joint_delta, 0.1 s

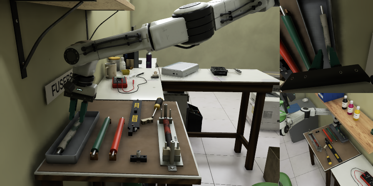R joints -46 73 95 52 -78 -63 80, 963 159 77, 22 1 -98, 98 3 22, 24. Torso joints 423. Base. Camera 698 876 398, 7 -95 -31, -100 -7 0

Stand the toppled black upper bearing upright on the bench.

R440510521620512449438501 B500500500
